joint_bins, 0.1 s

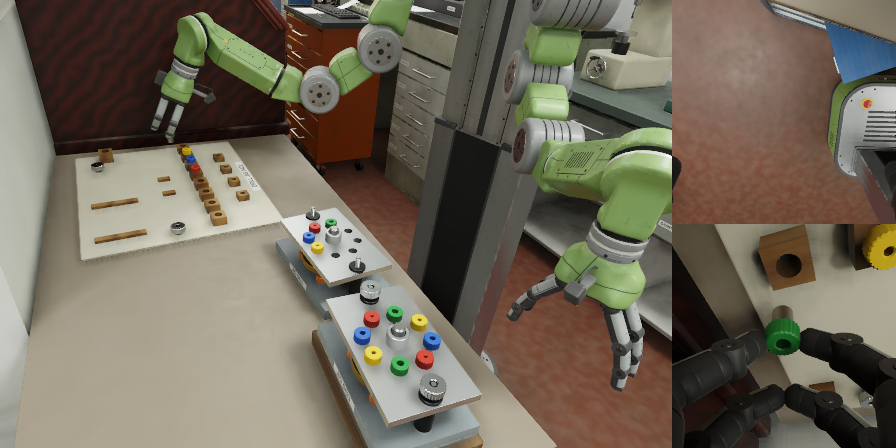R joints 39 8 31 79 148 114 42, 519 -527 71, 38 -19 -91, 46 89 0, 16, tips 18 -16 146, 18 16 146, -18 7 144, -18 -7 143. L joints 44 -21 72 63 116 153 162, 358 466 73, 0 0 -100, 0 -100 0, 126, tips 18 74 147, 18 -74 147, -18 -74 147, -18 74 147. Torso joints 759. Base. Camera 914 590 520, -57 -63 -53, -77 64 7

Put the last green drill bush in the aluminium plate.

127 126 130 130 125 132 127 1 128 128 128 128 128 128 128 128 128 128 128 128 128 128 128 128 128 128 128 255 128 128 128 128 128 128 128 128 128 128 128 128 128 128 128 128
